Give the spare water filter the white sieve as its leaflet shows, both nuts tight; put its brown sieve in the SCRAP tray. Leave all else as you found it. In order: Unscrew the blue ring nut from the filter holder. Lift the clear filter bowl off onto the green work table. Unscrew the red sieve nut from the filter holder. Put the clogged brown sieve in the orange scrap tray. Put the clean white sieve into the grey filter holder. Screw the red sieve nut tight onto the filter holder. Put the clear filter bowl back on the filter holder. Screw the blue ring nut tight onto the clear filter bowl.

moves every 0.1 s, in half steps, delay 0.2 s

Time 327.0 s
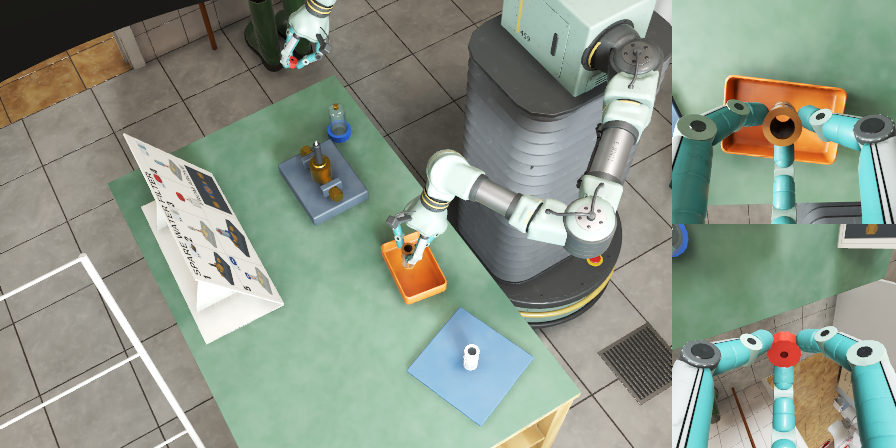C558 R445843585453587485412454514022t500481646i517510646m484509646e490786663 L508876471467593483419481555027t500521645i521489646m483490645e590822448

L503526500
L503514500t501494498i491509495m501500499
L503508500
L503502500
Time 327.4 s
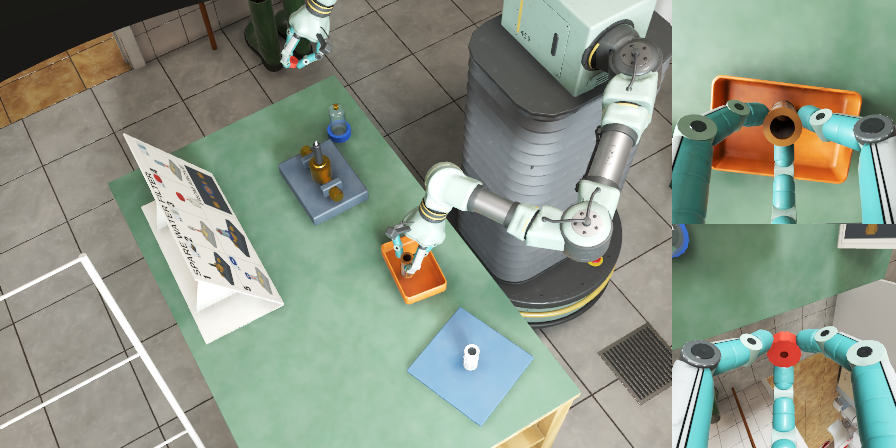C558 R445843585452587485412454514022t500481646i517510646m484509646e490786663 L508883471467593483419481555026t500521645i520489646m483490646e590825449

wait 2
Lt500497499i495505498
Lt500499500i499500500m500500501
Lt500502500i501499500m499499500
Lt500503500i502499500m497498500
Lt500504500i503499500m496498500
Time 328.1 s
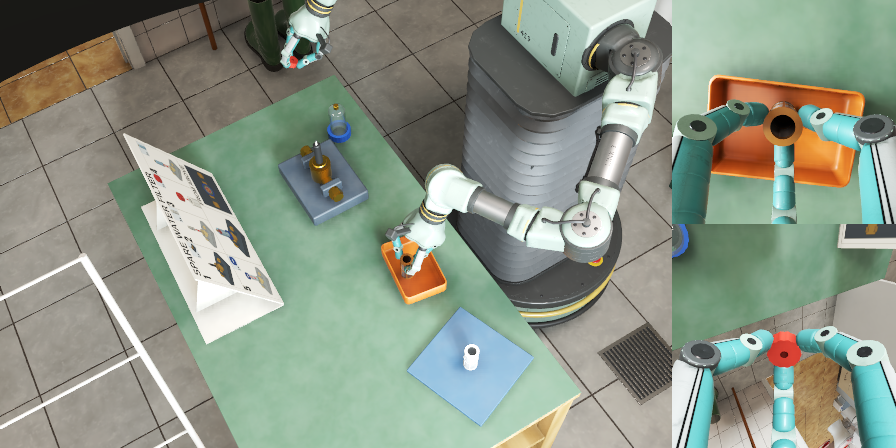C558 R445843585452587485412454514022t500481646i517510646m484509646e490786663 L508884471467593483419481555029t500523646i522488646m483490645e590825449

Li503499500m496498500
Lt500503500m496498500
Lt500503500i502498500m496497501
hold
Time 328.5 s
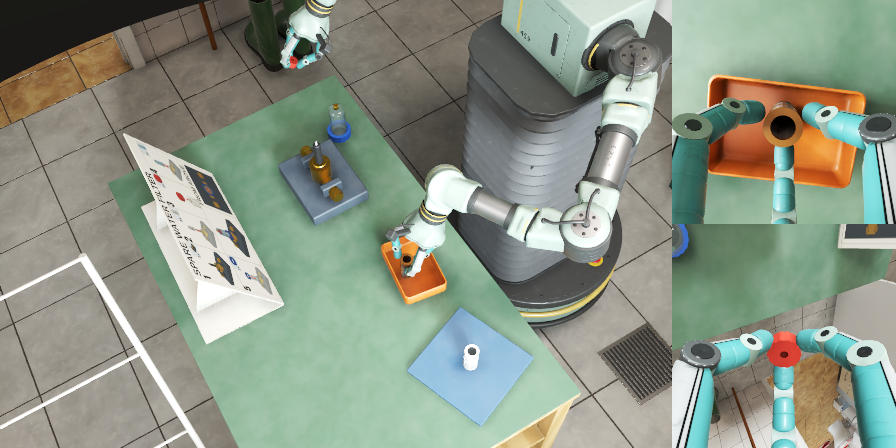C558 R445843585452587485412454514022t500481646i517510646m484509646e490786663 L508884471467593483419481555036t500526646i524487646m479488645e590825449

Lm497498501
Ri491493495m510494495 Lt500501501
hold
L503490500
L503476500
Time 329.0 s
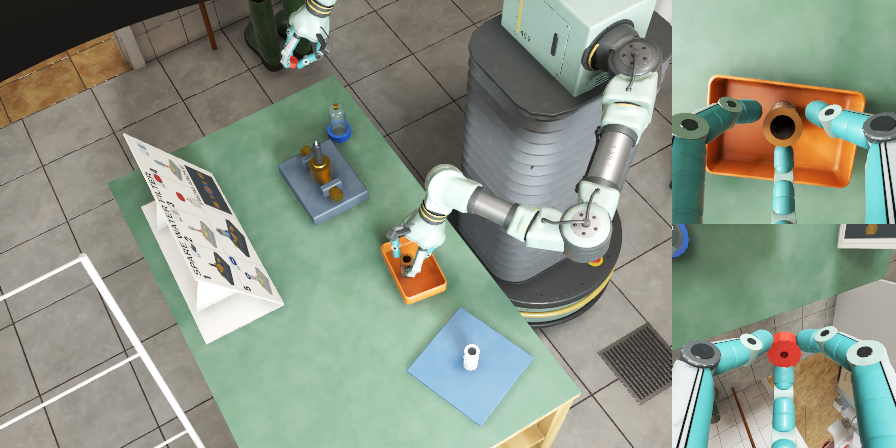C558 R445843585452587485412454514022t500481646i517510646m484509646e490786663 L508884471467593483419481555042t500529646i525486646m475486646e590825449

L503450500
L502422499
L513410480500496500500
L533418451499488498500
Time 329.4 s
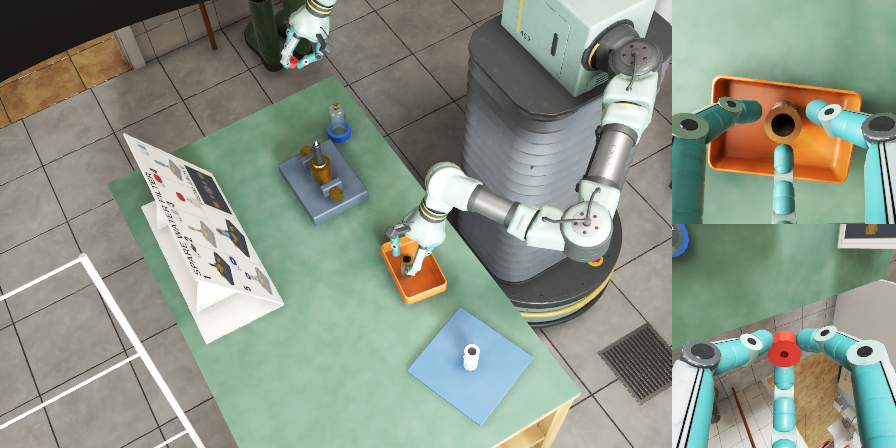C558 R445843585452587485412454514022t500482646i517510646m484509646e490786663 L508880471467593483419481555042t500529647i525486646m475486646e590822448

L555442417500478497500
L570466393502472499500
L578484377502470499500
L582494372502470499500
